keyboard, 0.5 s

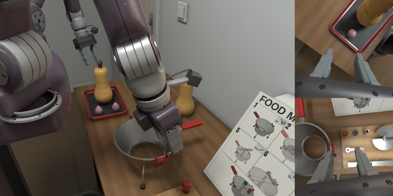R 48 344 380, 29 95 15, 47 -1 -88, 47. L -272 419 1025, 28 93 -22, -65 1 -76, 47. Base. Camera 574, 0 52 85, 100 0 0

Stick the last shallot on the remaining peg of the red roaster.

L> a5 r12 w12
